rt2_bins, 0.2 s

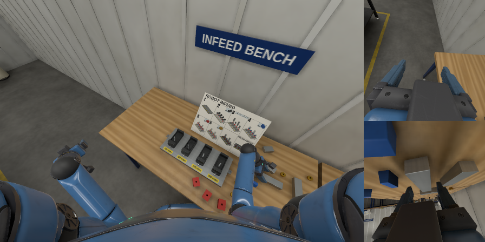R 310 -491 42, -39 -59 -71, 84 -55 0, 62. L 392 508 265, 58 55 -60, 71 -70 5, 94. Base. Camera 105 -2 851, 61 -2 -80, -3 -100 0

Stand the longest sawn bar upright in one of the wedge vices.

0 123 121 120 128 128 128 87 128 128 128 128 128 128 0 128 128 128
